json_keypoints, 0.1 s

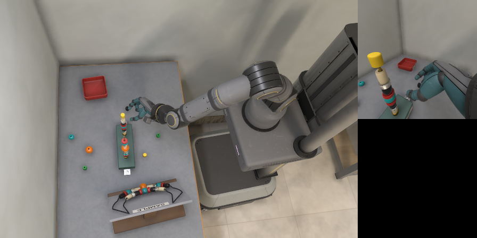R 535 -86 865, 67 0 -74, 0 -100 0, 20, tips 13 17 104, 13 62 105, 5 36 62. Base. Camera 603 432 1959, -19 -38 -90, -97 22 11
{"arm": {"points": [454.2, -86.6, 954.6, 534.5, -66.5, 865.4, 534.7, -106.1, 865.4], "thumb": [12.7, 16.9, 104.4], "index": [12.6, 62.0, 105.4], "middle": [4.9, 36.1, 61.7]}, "base": [0.0, 0.0, 0.000]}

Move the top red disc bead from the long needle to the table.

{"arm": {"points": [452.7, -37.2, 991.5, 532.9, -17.2, 902.2, 533.0, -56.8, 902.2], "thumb": [12.7, 16.7, 104.7], "index": [12.6, 61.8, 105.4], "middle": [4.9, 36.5, 61.4]}, "base": [0.0, 0.1, 0.000]}
